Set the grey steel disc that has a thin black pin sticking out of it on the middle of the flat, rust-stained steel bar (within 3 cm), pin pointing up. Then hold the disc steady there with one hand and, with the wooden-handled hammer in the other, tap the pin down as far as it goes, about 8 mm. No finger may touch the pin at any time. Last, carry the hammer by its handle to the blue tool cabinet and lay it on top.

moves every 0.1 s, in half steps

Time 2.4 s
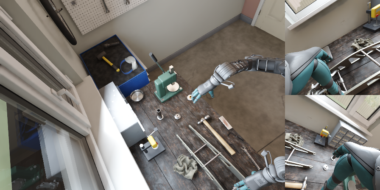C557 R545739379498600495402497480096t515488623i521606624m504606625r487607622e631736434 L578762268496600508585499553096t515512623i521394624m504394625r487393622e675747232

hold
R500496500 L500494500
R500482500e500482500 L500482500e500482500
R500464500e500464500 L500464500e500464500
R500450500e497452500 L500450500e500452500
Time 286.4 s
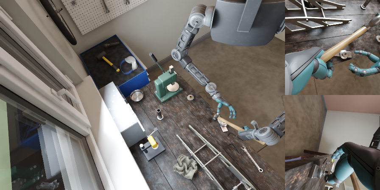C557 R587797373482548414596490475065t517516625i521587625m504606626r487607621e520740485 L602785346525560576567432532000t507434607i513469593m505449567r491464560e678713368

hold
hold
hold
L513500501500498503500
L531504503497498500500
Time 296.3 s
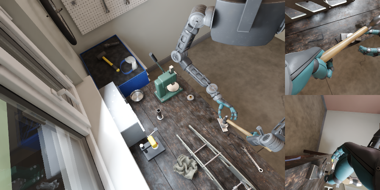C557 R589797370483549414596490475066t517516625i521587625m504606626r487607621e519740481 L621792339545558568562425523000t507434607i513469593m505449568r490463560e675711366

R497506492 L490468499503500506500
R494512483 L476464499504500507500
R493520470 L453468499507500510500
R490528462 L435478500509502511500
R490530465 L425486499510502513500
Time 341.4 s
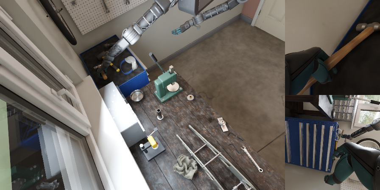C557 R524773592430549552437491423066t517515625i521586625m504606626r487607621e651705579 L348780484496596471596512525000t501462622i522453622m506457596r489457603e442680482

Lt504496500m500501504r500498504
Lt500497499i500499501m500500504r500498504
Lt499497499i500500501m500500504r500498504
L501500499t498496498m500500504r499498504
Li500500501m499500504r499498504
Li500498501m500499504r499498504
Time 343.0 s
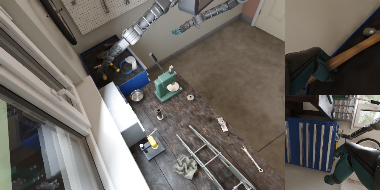C557 R524773592430549552437491423066t517515625i521586625m504606626r487607621e651705579 L348780485493598482590514541000t504464625i524446625m505454609r488447619e442680481

L500502506518476510500t509504499i498505499m500499503r499497503
L500504506514480508500t505503499i498505499m500498504
L500508506511486506500t503501500i499503498
L500510503t504493500i501499500m499498504
L500508500
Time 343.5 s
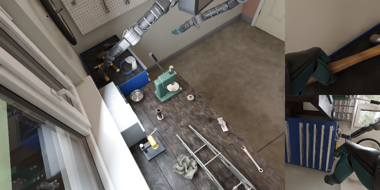C557 R524773592430549552437491423066t517515625i521586625m504606626r487607621e651705579 L348782487489599492582514556002t515468624i522451624m505452616r487444622e443682482

L500506500500500500500
hold
L499500501i500500499m500498503
Li500501499
Lm500498504
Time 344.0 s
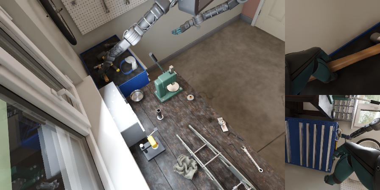C557 R524773592430549552437491423066t517515625i521586625m504606626r487607621e651705579 L348783487489599492582514556000t516463624i524447625m504449620r487444622e443683483

Li499502499m500498503
Li499502500
Lt500499500i500501500m500500499
Lt500501500i501499500m500500498r500499500
Lt500503500i501497500m500498499r500496500
Lt500505500i501494500m500495500r500494500
Lt500518500i500479500m500483503r500483500
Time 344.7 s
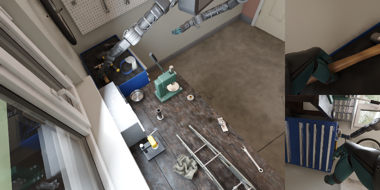C557 R524773592430549552437491423066t517515625i521586625m504606626r487607621e651705579 L348783487489599492582514556010t516468625i525442625m504445621r487439622e443683483

Lt499530498i498470499m500476504r500479500
Lm500478503r501483500
Lt499513499i497488500m500483502r501489499
Lt499500501i498499501m500492501r500494499
Lt500496501
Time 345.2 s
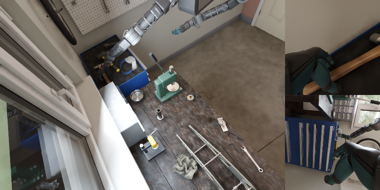C557 R524773592430549552437491423066t517515625i521586625m504606626r487607621e651705579 L348783487489599492582514556062t515493624i522415625m504417625r488417621e443683483

hold
hold
Lt500499500
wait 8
L500492500
L500482500e494480489
L500466500
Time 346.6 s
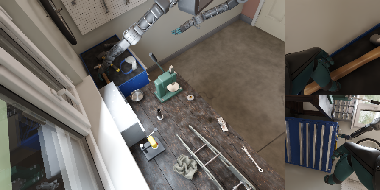C557 R524773592430549552437491423066t517515625i521586625m504606626r487607621e651705579 L348781487489599492582514556059t515490624i521416626m504417625r487416621e442681482

L500454503
L506442508499500501500
L513436518497500506500
L521430532496500507500
L527426544494500508500
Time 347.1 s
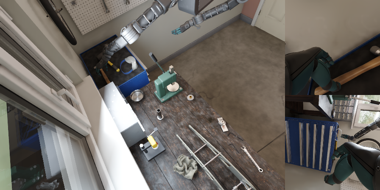C557 R524773592430549552437491423066t517515625i521586625m504606626r487607621e651705579 L350766491485598490581517555059t515490624i521416626m504417625r487416621e442670472

L531422551493500510500
L533424552493500510500
L533428549493500510500
L528434545493500510500
L523450534
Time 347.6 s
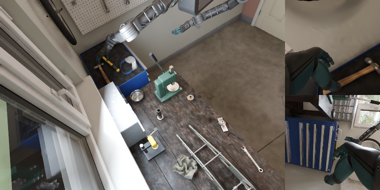C557 R524773592430549552437491423066t517515625i521586625m504606626r487607621e651705579 L358747503476596484579529554059t515490624i521416626m504417625r487416621e443661467

L514468523497500503500
L507484510
hold
L500500500500500500500
hold
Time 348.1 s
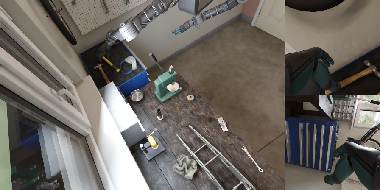C557 R524773592430549552437491423066t517515625i521586625m504606626r487607621e651705579 L360742506475595483579531554059t515490624i521416626m504417625r487416621e443659466

hold
hold
hold
hold
hold
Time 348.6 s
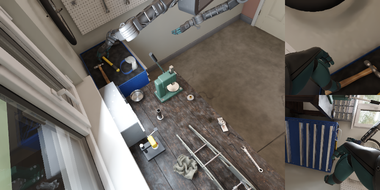C557 R524773592430549552437491423066t517515625i521586625m504606626r487607621e651705579 L360743506475595483579531554059t515490624i521416626m504417625r487416621e443659466

done
